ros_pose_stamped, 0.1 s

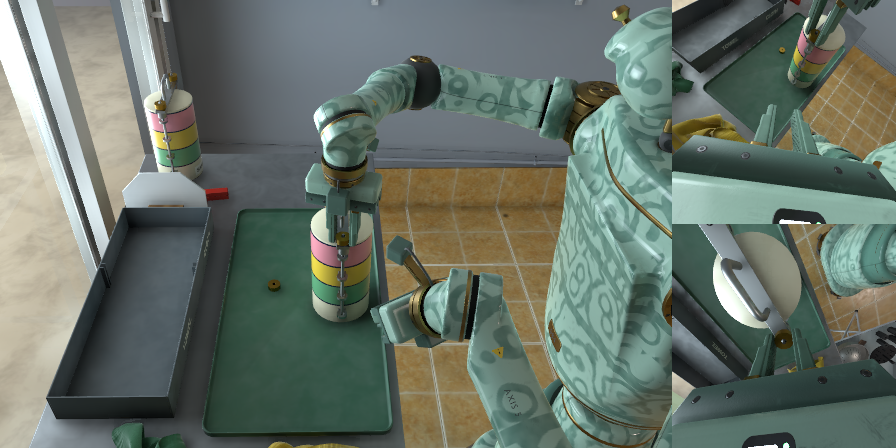R 515 -87 238, 0 0 -100, -96 28 0, 24. L 457 102 262, 34 -62 -71, -88 -48 0, 22. Base. Camera 545 688 906, -2 -77 -64, -100 2 0
right_pose: {position: {x: 0.5152, y: -0.0865, z: 0.2379}, orientation: {x: 0.600, y: -0.800, z: 0.001, w: 0.001}}
right_gripper: {position: 0.0236}
left_pose: {position: {x: 0.4575, y: 0.1020, z: 0.2615}, orientation: {x: 0.795, y: -0.471, z: 0.329, w: 0.197}}
left_gripper: {position: 0.0221}
base: {forward: 0.0000, left: 0.0000, turn_left: 0.000}

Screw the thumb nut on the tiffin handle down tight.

right_pose: {position: {x: 0.5154, y: -0.0864, z: 0.2384}, orientation: {x: 0.452, y: -0.892, z: 0.001, w: 0.001}}
right_gripper: {position: 0.0000}
left_pose: {position: {x: 0.4574, y: 0.1020, z: 0.2614}, orientation: {x: 0.795, y: -0.471, z: 0.328, w: 0.197}}
base: {forward: 0.0000, left: 0.0001, turn_left: 0.000}
